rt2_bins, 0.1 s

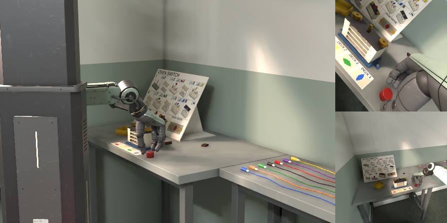R 285 -278 37, 0 0 -100, 78 -63 0, 42, tips 19 26 149, 31 87 150, 8 87 150, -13 48 79. Base. Camera -1643 -488 545, 98 7 -19, 7 -100 0

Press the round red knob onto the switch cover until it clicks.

0 128 128 124 128 128 128 161 128 128 128 128 128 128 128 128 128 128 128 128 128 128 128
